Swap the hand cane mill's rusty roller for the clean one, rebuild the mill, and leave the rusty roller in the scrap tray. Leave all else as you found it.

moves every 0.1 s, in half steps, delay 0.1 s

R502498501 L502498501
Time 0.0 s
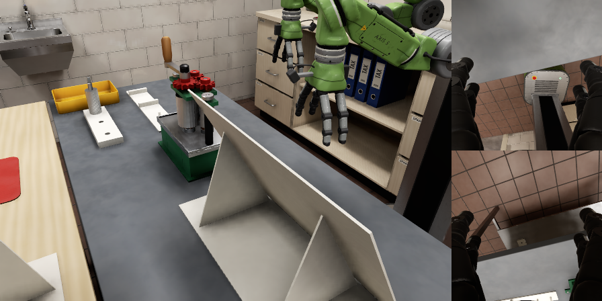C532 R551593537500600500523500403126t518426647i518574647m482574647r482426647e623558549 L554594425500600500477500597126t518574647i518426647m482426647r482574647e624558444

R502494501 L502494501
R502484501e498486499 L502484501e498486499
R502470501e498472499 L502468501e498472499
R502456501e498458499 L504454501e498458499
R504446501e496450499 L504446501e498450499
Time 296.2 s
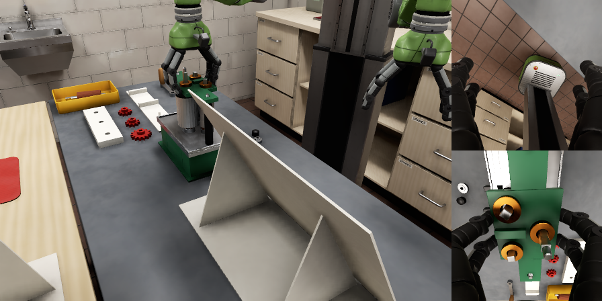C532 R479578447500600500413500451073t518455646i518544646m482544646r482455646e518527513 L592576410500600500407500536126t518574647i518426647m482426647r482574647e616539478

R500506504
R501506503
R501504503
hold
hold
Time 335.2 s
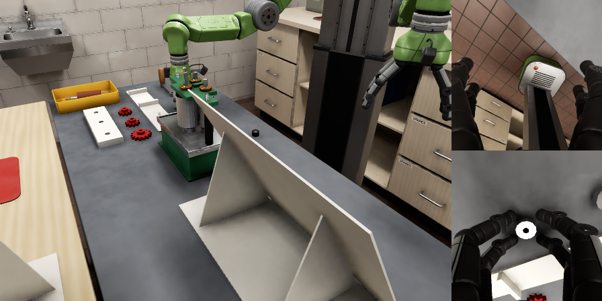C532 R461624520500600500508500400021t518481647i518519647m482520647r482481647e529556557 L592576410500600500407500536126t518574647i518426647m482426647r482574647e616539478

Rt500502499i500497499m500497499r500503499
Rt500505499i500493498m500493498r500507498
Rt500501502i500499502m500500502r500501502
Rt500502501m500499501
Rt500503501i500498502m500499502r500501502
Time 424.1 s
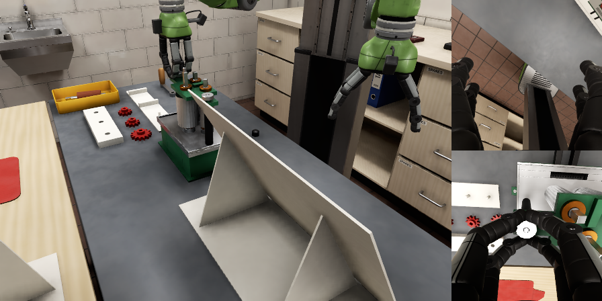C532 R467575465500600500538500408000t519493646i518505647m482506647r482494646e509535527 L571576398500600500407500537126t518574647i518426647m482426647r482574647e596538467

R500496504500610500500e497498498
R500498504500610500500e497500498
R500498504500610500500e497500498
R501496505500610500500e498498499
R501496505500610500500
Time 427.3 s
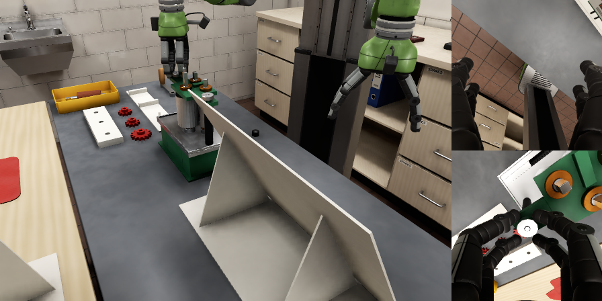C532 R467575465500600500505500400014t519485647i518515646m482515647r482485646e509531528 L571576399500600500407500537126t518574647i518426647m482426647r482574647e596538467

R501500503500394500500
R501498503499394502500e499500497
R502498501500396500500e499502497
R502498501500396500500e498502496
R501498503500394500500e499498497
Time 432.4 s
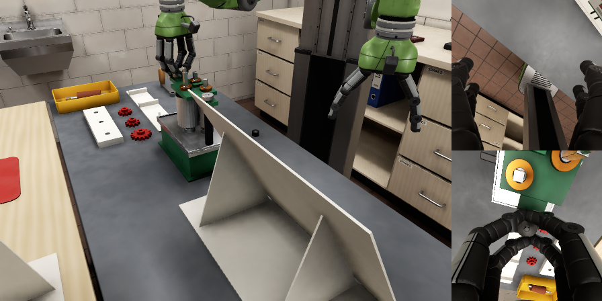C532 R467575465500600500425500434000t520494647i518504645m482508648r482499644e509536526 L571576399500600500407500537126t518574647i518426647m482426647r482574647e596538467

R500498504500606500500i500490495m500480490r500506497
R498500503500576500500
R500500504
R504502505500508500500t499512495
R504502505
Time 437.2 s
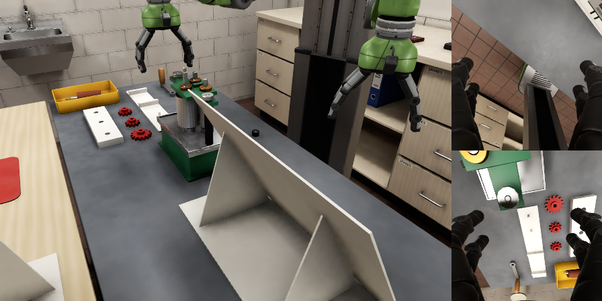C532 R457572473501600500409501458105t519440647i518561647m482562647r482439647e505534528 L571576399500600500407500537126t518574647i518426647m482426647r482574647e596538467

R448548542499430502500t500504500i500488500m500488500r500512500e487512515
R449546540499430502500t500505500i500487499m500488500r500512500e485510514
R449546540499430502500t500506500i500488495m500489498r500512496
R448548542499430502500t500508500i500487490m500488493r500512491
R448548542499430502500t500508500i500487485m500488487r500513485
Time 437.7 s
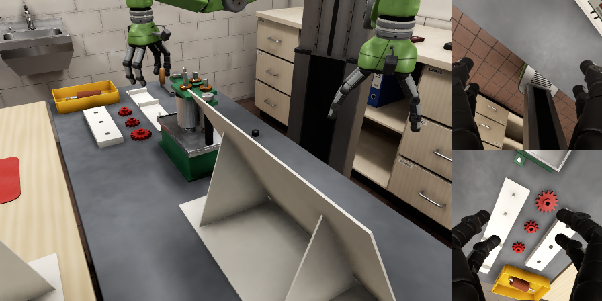C532 R443585483501600500453500412078t519448647i518542644m482545646r482457645e502537532 L571576399500600500407500537126t518574647i518426647m482426647r482574647e596538467

R448548542502430501500t500509497i500488489m500488486r500512488
R449548540501430503500t500509493i500495493m500489490r500509492
R451546541499430502500t500509489i500497498m500496495r500503497
R450546543499428502500t500512487i500497500m500497499r500503499
R448546542499428502500t500511491m500498500
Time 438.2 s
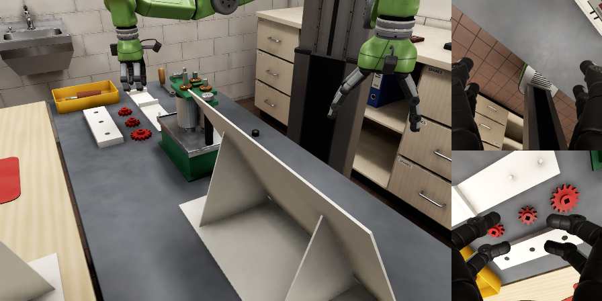C532 R428600495501600500523500403048t519465636i518529631m482529631r482471631e494539535 L571576399500600500407500537126t518574647i518426647m482426647r482574647e596538467

R449548540499430502500t500506498i500498499m500497499r500503499e466496503
R449548540499430502500t500498504i500494498m500493498r500506498e463494504
R449546540501430503500t500496501i500500499m500499500r500501500e461494503
R452544539501434503500t500501497i500501501r500499501
R460536533499446502500
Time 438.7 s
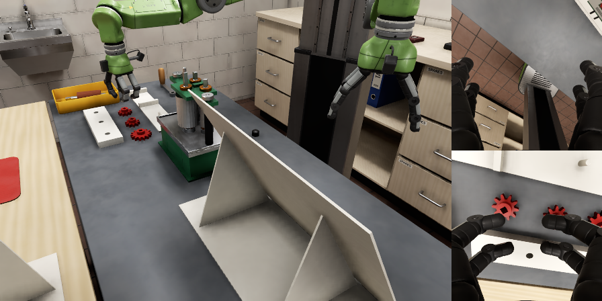C532 R415612504501600500573499432041t519468634i518525630m482525630r482475630e485538536 L571576399500600500407500537126t518574647i518426647m482426647r482574647e596538467

R473526524499460502500t500504498
R488512514501478503500t500503499m500501500
R497502505501492503500
hold
hold
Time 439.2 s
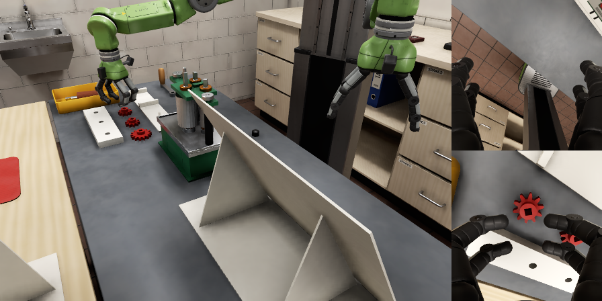C532 R410617509501600500588500452038t519473631i518527631m482527631r482473631e480537537 L571575399500600500407500537126t518574647i518426647m482426647r482574647e596538467

hold
hold
R503516499i500499500m500499500r500501500e493492496
R504534498t500503499i500495498m500496498r500505498
R505540499t500502500i500497500m500498500r500502500
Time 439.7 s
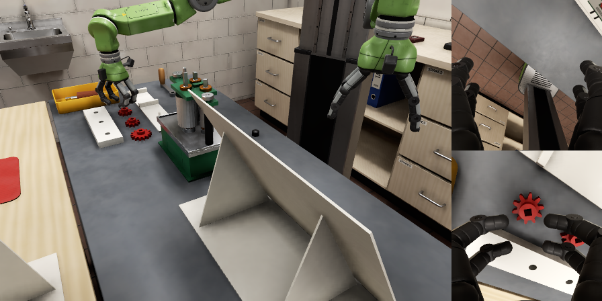C532 R410619508500600500588500452037t519473631i518527631m482527631r482474631e479537536 L571575399500600500407500537126t518574647i518426647m482426647r482574647e596538467

R503534499i500498499m500498499r500502499
R503520499t500503499i500496499m500495499r500504499
Rt500499500i500499500m500500501r500501500
Rt500502499i500496499m500497499r500504499
R503500502t500500501i500502501m500502501r500498502
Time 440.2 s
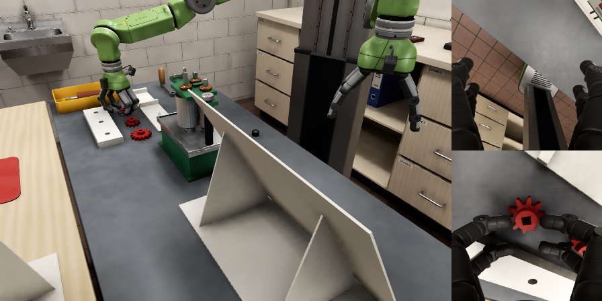C532 R410625508500600500588500452030t519476630i518522630m482523630r482478629e478538535 L571575399500600500407500537126t518574647i518426647m482426647r482574647e596538467

Rt500502501i500498501m500498501r500501502
Rt500504501i500496501m500496501r500503502
Rt500505500
Rt500505500i500495500m500495500r500505500
Rt500504500i500495500m500495500r500505500
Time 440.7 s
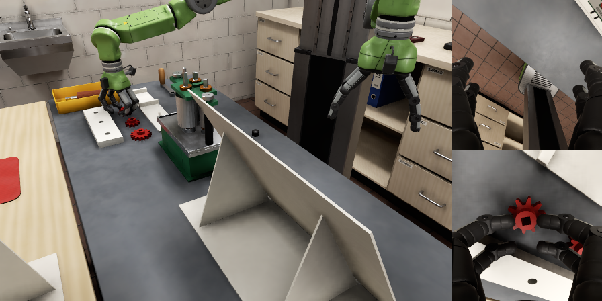C532 R410625508500600500588501452022t519480631i518518631m482519630r482480631e478538536 L571576399500600500407500537126t518574647i518426647m482426647r482574647e596538467

Rt500498500i500500499m500495500r500505500
Ri500501500m500495500r500505500
Rm500495500r500505500
Rm500495500r500505500
Rm500495500r500505500
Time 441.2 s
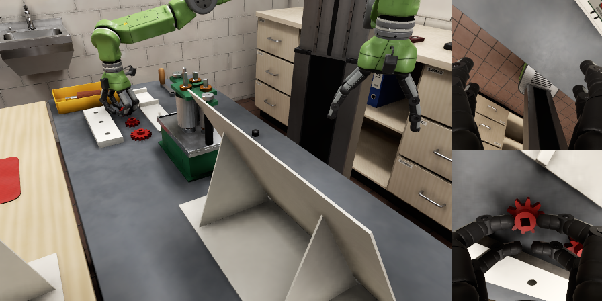C532 R410625508500600500588500452023t519479631i518519631m482511631r482487631e478538536 L571576399500600500407500537126t518574647i518426647m482426647r482574647e596538467

Rm500495500r500505500
Rm500495500r500505500
Rm500495500r500505500
Rt500505499i500495498m500497498r500503498
Rt500510496i500488494m500491493r500510493
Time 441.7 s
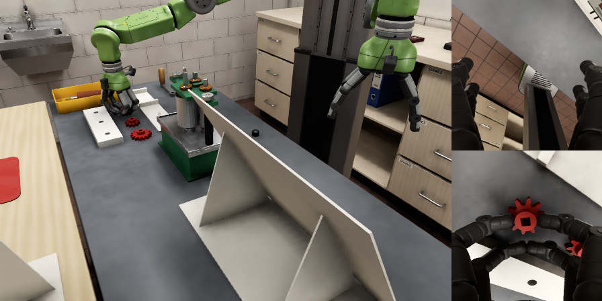C532 R410625508500600500588500452024t519479631i518519631m482506631r482493631e478538536 L571576399500600500407500537126t518574647i518426647m482426647r482574647e596538467

Rt500514494i500482491m500485489r500515489
Rt500513493i500482490m500484489r500516489
Rt500513494i500481490
hold
hold
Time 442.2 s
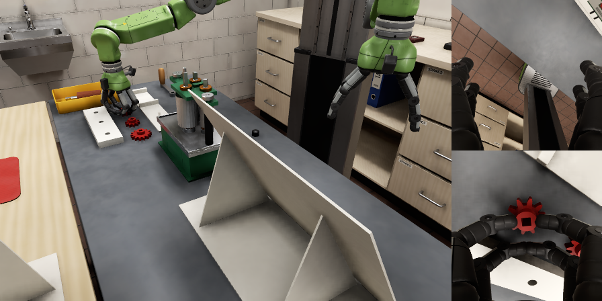C532 R410625508500600500588500452018t519483630i518517630m482505629r482494629e478538536 L571576399500600500407500537126t518574647i518426647m482426647r482574647e596538467

Rr500516490
hold
R503498499
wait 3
R503488502
R505476499500504500500e510504503
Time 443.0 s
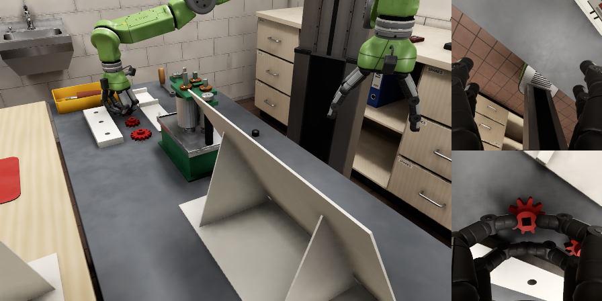C532 R410625508500600500588500452017t519484631i518517631m482505629r482494629e479538536 L571576399500600500407500537126t518574647i518426647m482426647r482574647e596538467

R519454490499524502500e526512503
R540436479500548500500e540514502
R557426466500564500500e549504498 Le499502497
R571426457500570500500
R575426453501572498500
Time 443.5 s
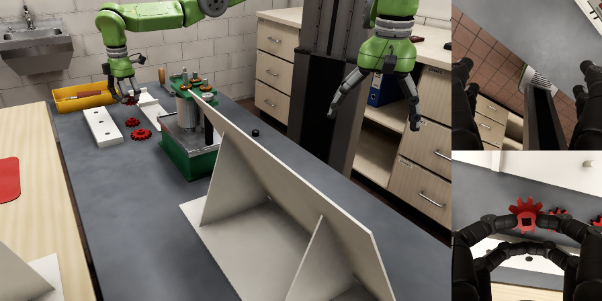C532 R419611502499600500565500424017t519484631i518517631m482505629r482494629e487541537 L571575399500600500407500536126t518574647i518426647m482426647r482574647e596538467

R575428453499572497500
R573428454499572497500
R573428454499572497500
R573426454499572497500
R574426455501572498500
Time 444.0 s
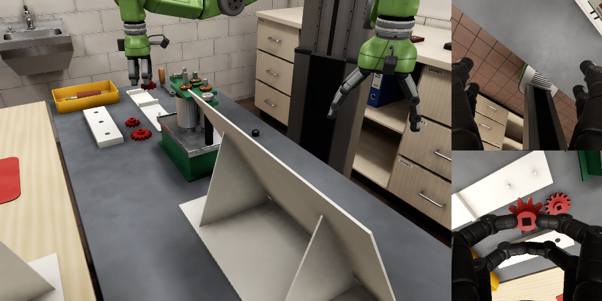C532 R438592490499600500505500400017t519484631i518517631m482505629r482494629e500540536 L571576399500600500407500537126t518574647i518426647m482426647r482574647e596538467

R574426455501572498500
R575428453499574497500
R575430453499574497500
R575434453499572497500
R582450450499572497500
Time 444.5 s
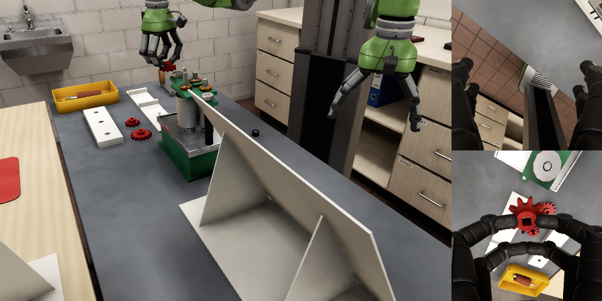C532 R457573478499600500442499418017t519484631i518517631m482505629r482494629e507536533 L571576399500600500407500537126t518574647i518426647m482426647r482574647e596538467

R585468448499570497500
R573484454501558498500
R554494466501542498500
R531500483499524497500
R511500497
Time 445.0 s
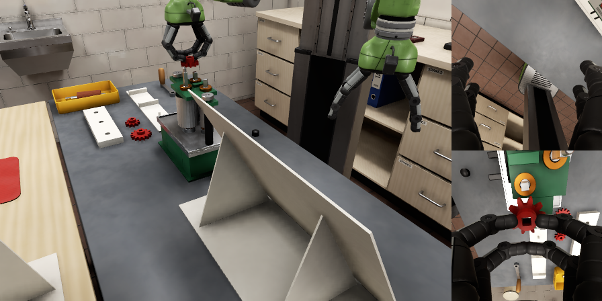C532 R475568466499600501410500457017t519484631i518517631m482505629r482494629e512533528 L571576398500600500407500537126t518574647i518426647m482426647r482574647e596538467

hold
hold
hold
hold
R501500503
hold
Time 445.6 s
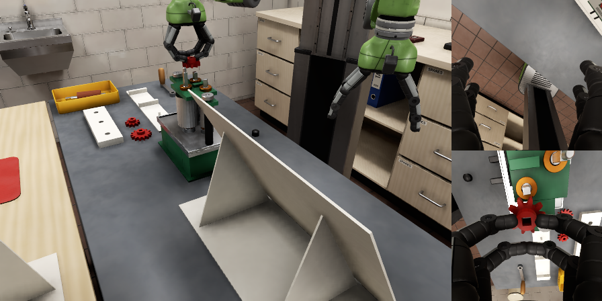C532 R475568466500600500409500458017t519484631i518517631m482505629r482494629e512533528 L571576399500600500407500537126t518574647i518426647m482426647r482574647e596538467

R500498504
hold
hold
R507500488500496500500
R510500474500492500500e500490484
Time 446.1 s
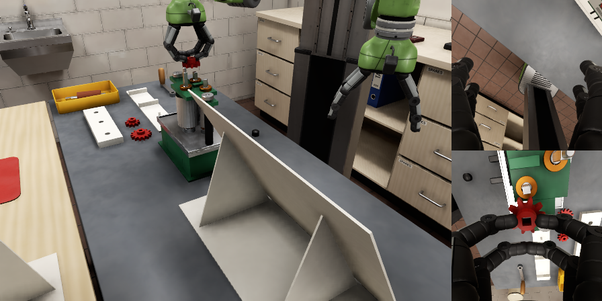C532 R475568466500600500409500458017t519484631i518517631m482505629r482494629e512533528 L571576399500600500407500537126t518574647i518426647m482426647r482574647e596538467

R512502470499490502500e501486482
R509502475497492501500e501490487
R507502488498494499500e501496491
Re500498496
R501498503
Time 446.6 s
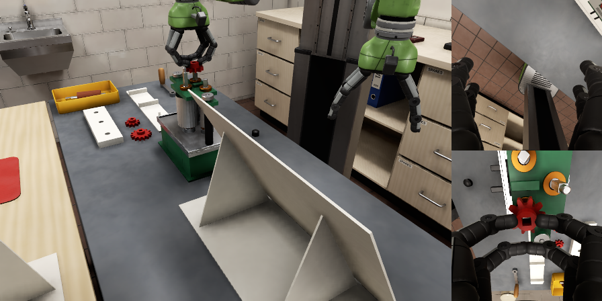C532 R477569460500600500412500452017t519484631i518517631m482505629r482494629e512531524 L571576398500600500407500537126t518574647i518426647m482426647r482574647e596538467

Rt499512493i501481489
R501498503499500502500i501481489
R501502503i501481489
R501508503i501481489
R501510503i501481489
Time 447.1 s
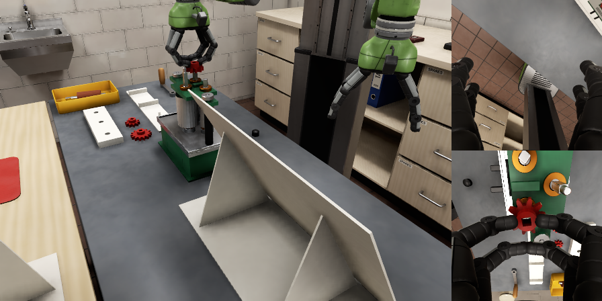C532 R477569460500600500412500452017t518484631i518517631m482505629r482494629e512531525 L571576399500600500407500537126t518574647i518426647m482426647r482574647e596538467

R501508503
R501510503
R501510503
R501508503
R501508503
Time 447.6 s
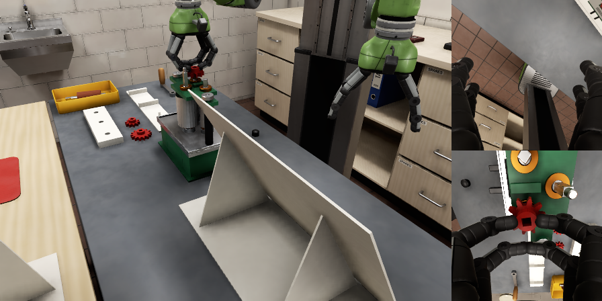C532 R478572460500600500412500452017t518484631i518517631m482505629r482494629e512534525 L571576399500600500407500537126t518574647i518426647m482426647r482574647e596538467

R501510503
R501508503
R501504503
hold
hold
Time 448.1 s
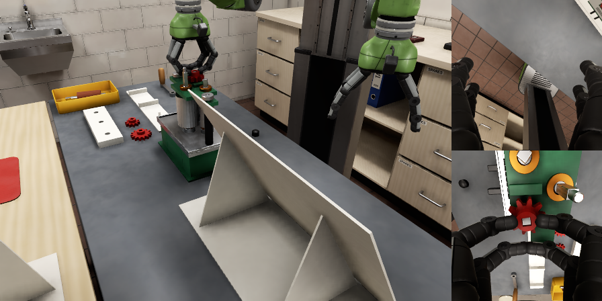C532 R478575460500600500412500452017t518484631i518517631m482505629r482494629e513535525 L571576399500600500407500537126t518574647i518426647m482426647r482574647e596538467

R501500503t500506496i500490495m500492495r500508495
Rt500499500i500499500m500499500r500501500
Ri500501500m500501500r500499500
Rt500499500i500502500m500501500r500499500
Rt500498500i500502500m500502500r500498500
Rt500497500i500502500m500502500r500498500
Rt500492500i500508500m500513500r500488500
Ri500508499m500516500r500485500
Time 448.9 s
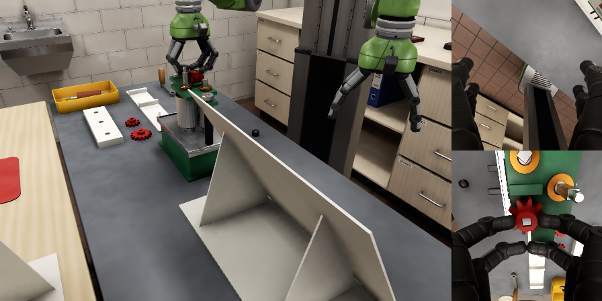C532 R478575460500600500412500452024t518480631i518520631m482508630r482492630e513536525 L571576399500600500407500537126t518574647i518426647m482426647r482574647e596538467

Rt500497499i500505499
Rt501501500i500500499m500508501
Ri500498500
hold
Rr500499500
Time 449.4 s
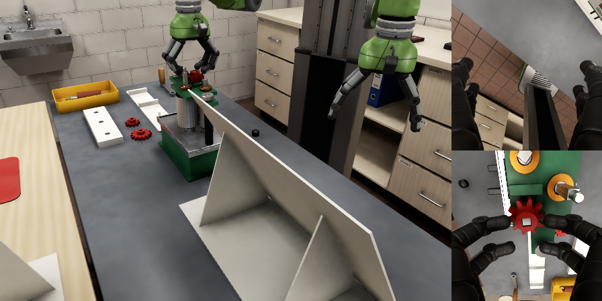C532 R478575460500600500412500452033t519476631i518525630m482523631r482477630e513536525 L571576399500600500407500537126t518574647i518426647m482426647r482574647e596538467

Ri500499500
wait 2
R501484503t500497500i500503500m500503500r500497500
R498470503500498500500
R494456506500488500500m500503500
R487452511500474500500
R462464522500462500500
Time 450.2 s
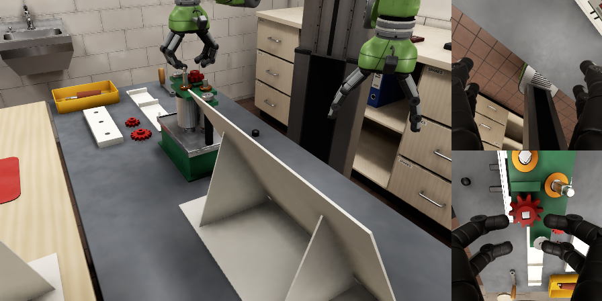C532 R477570460499600500414499449037t519473631i518527631m482526631r482474630e512532525 L571576399500600500407500537126t518574647i518426647m482426647r482574647e596538467

R436488535500454500500
R422520543500448500500
R421546545500444500500
R425564542500444500500
R430572538500444500500
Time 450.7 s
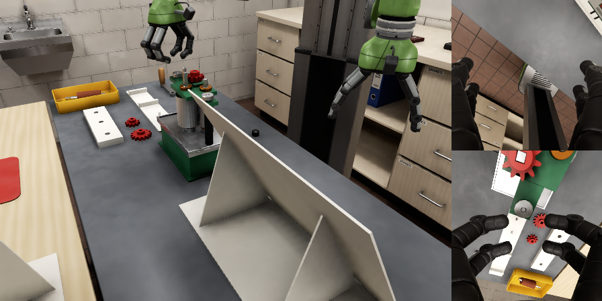C532 R459572469500600500448500415038t519473631i518527631m482527631r482473630e505530528 L571576399500600500407500537126t518574647i518426647m482426647r482574647e596538467

R432576537499444502500e476520509
R435576537499444502500
R435576537499446502500
R435578537499446502500
R432578537498444503500
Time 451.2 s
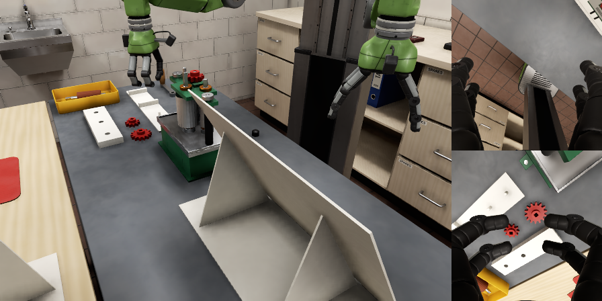C532 R443590478501600500491500400038t519473631i518527631m482527631r482473630e499534529 L571576399500600500407500537126t518574647i518426647m482426647r482574647e596537468

R432576537498444503500
R435574537499446502500
R439572534499448502500
R449560528498456503500
R462542522498468503500
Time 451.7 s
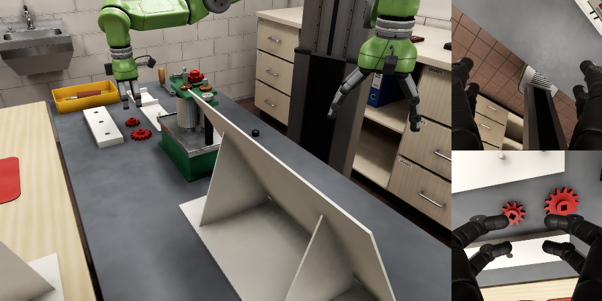C532 R425611487502600500540499408038t519473631i518527631m482527631r482473630e488537529 L571576399500600500407500537126t518574647i518426647m482426647r482574647e596538468

R481522512500482504500
R495506504
hold
hold
hold
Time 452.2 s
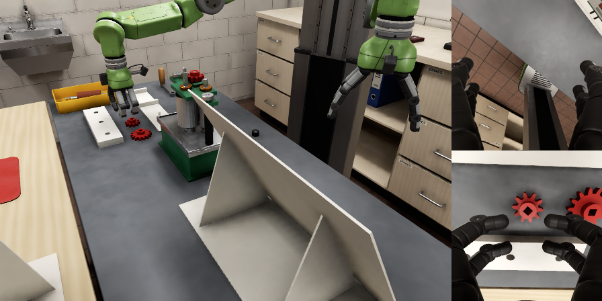C532 R420617490500600500554500416038t519473631i518527631m482527631r482473630e485537529 L571576399500600500407500537126t518574647i518426647m482426647r482574647e596537468

hold
hold
R501498498
hold
hold
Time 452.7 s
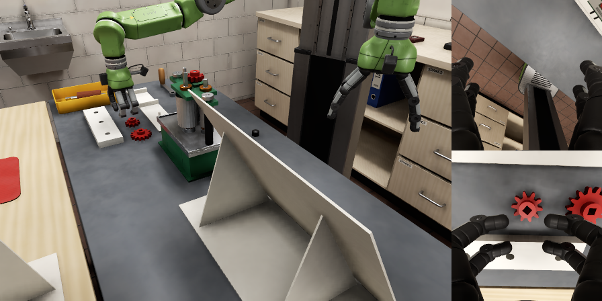C532 R420617489500600500554500416038t519473631i518527631m482527631r482473630e485538529 L571576399500600500407500537126t518574647i518426647m482426647r482574647e596537468

hold
R502516501t500503500i500499500m500499500r500501500
R502534501t500506498i500494498m500494498r500506498
R504542500t500502500i500498500m500498500r500502500
R503536499498500499500t500502499i500496499m500496498r500504499
R503520502t500506498i500491497m500491496r500509497
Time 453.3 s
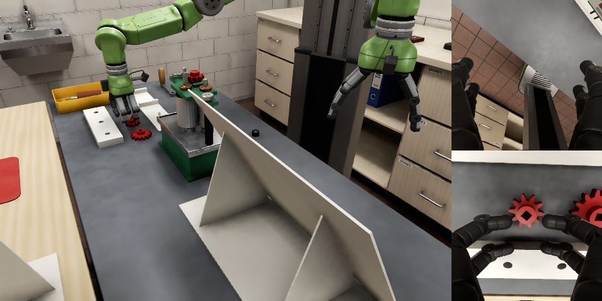C532 R420622489500600500554500416030t519477630i518524630m482524630r482477630e483539528 L571576399500600500407500537126t518574647i518426647m482426647r482574647e596537468

R501504503500500500500t500499500i500498500m500498500r500502500
Ri500502501m500502502r500498501
hold
hold
Rr500498501
